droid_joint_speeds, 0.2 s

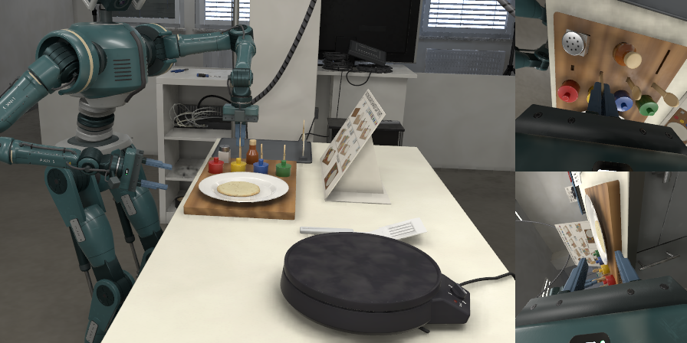R joints -37 44 -6 130 46 -6 74, 362 -197 921, 83 51 -24, -20 -12 -97, 50. L joints 101 34 -114 104 -85 70 -3, 439 129 957, 0 -1 -100, 94 33 0, 3. Torso joints 445. Base. Camera 1208 -1494 1432, -38 87 -30, 91 41 3

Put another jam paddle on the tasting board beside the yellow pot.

[0.00, 0.00, 0.00, 0.00, 0.00, 0.00, 0.00, 0.55, -0.04, -0.01, -0.02, -0.01, -0.04, -0.04, 0.01, 1.00, 0.000, 0.000, 0.000, 0.00]
